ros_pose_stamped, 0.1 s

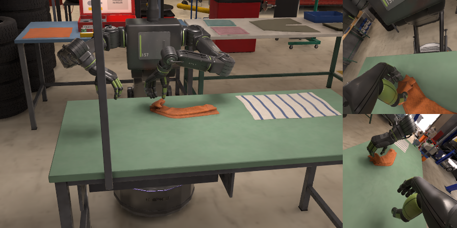R 559 -226 956, 1 0 -100, 3 100 0, 44, tips 15 17 124, 21 76 125, 4 76 125, -13 77 122, -27 79 109. L 369 -2 865, 12 10 -99, 74 65 16, 36, tips 15 -21 124, 21 -72 125, 4 -72 125, -12 -72 122, -28 -75 109. Base. Camera 1961 -155 1529, -90 12 -43, 13 99 1
right_pose: {position: {x: 0.5589, y: -0.2257, z: 0.9556}, orientation: {x: 0.017, y: 1.000, z: 0.000, w: 0.003}}
right_gripper: {position: 0.0443}
right_thumb: {thumb_x: 0.0148, thumb_y: 0.0171, thumb_z: 0.1240}
right_index: {index_x: 0.0209, index_y: 0.0763, index_z: 0.1253}
right_middle: {middle_x: 0.0041, middle_y: 0.0764, middle_z: 0.1249}
right_ring: {ring_x: -0.0127, ring_y: 0.0766, ring_z: 0.1220}
right_little: {little_x: -0.0274, little_y: 0.0786, little_z: 0.1092}
left_pose: {position: {x: 0.3693, y: -0.0017, z: 0.8653}, orientation: {x: 0.410, y: 0.908, z: 0.072, w: 0.035}}
left_gripper: {position: 0.0361}
left_thumb: {thumb_x: 0.0152, thumb_y: -0.0212, thumb_z: 0.1241}
left_index: {index_x: 0.0208, index_y: -0.0722, index_z: 0.1255}
left_middle: {middle_x: 0.0041, middle_y: -0.0725, middle_z: 0.1253}
left_ring: {ring_x: -0.0124, ring_y: -0.0725, ring_z: 0.1216}
left_little: {little_x: -0.0275, little_y: -0.0750, little_z: 0.1089}
base: {forward: 0.0000, left: 0.0000, turn_left: 0.000}

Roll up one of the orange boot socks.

right_pose: {position: {x: 0.5590, y: -0.2256, z: 0.9556}, orientation: {x: 0.017, y: 1.000, z: 0.000, w: 0.003}}
right_gripper: {position: 0.0445}
right_thumb: {thumb_x: 0.0148, thumb_y: 0.0165, thumb_z: 0.1243}
right_index: {index_x: 0.0209, index_y: 0.0761, index_z: 0.1253}
right_middle: {middle_x: 0.0041, middle_y: 0.0771, middle_z: 0.1248}
right_ring: {ring_x: -0.0126, ring_y: 0.0768, ring_z: 0.1221}
right_little: {little_x: -0.0271, little_y: 0.0791, little_z: 0.1096}
left_pose: {position: {x: 0.3654, y: -0.0040, z: 0.8615}, orientation: {x: 0.409, y: 0.906, z: 0.100, w: 0.046}}
left_gripper: {position: 0.0359}
left_thumb: {thumb_x: 0.0151, thumb_y: -0.0217, thumb_z: 0.1240}
left_index: {index_x: 0.0207, index_y: -0.0728, index_z: 0.1255}
left_middle: {middle_x: 0.0042, middle_y: -0.0723, middle_z: 0.1252}
left_ring: {ring_x: -0.0132, ring_y: -0.0733, ring_z: 0.1221}
left_little: {little_x: -0.0275, little_y: -0.0751, little_z: 0.1088}
base: {forward: 0.0000, left: 0.0002, turn_left: 0.000}
